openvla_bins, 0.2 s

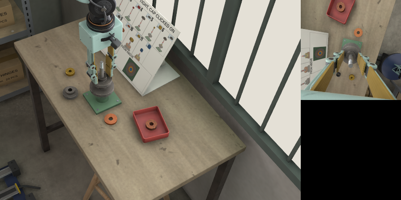R -174 -96 1635, -7 62 78, -80 44 -42, 51. Camera 1379, 7 -62 -78

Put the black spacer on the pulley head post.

128 127 127 128 128 128 74
